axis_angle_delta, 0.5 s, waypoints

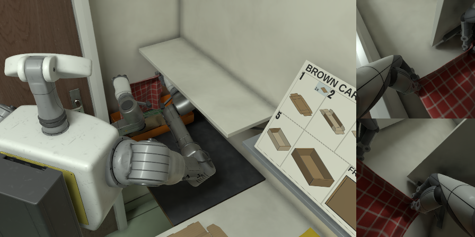R 802 35 241, 65 67 -35, 24 25 94, 0, tips 17 41 135, 26 54 136, 6 52 136, -11 51 131. L 658 159 241, 62 54 -57, -43 -38 -82, 0, tips 17 -42 135, 25 -53 135, 7 -53 136, -11 -51 132. Base. Camera -462 -523 1108, 72 27 -64, 34 -94 -1

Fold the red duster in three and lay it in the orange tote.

right position: -0.5 -0.7 -0.1; rotation: 0.55 -0.60 0.58 0.1; thumb: 0.2 1.8 -0.6; index: -0.3 -1.1 -0.5; middle: -0.1 -0.6 -0.3; ring: 0.0 0.0 0.0
left position: -0.7 -0.8 -0.4; rotation: -0.73 0.68 0.06 0.8; thumb: 0.2 -1.6 -0.6; index: -0.2 0.8 -0.3; middle: -0.1 0.6 -0.3; ring: 0.0 0.0 0.0
